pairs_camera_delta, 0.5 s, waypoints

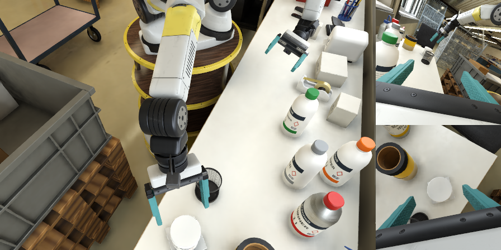R -14 209 579, 12 86 50, -94 26 -22, 110. L 361 -255 911, -60 66 -44, -78 -62 14, 110. Camera 773, 1 -62 -78

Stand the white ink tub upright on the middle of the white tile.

R: position x=-2 y=-11 z=-8 rotation rx=+0.2 ry=+0.0 rz=+0.0 | L: position x=+0 y=+0 z=+0 rotation rx=+0.0 ry=+0.0 rz=-0.1
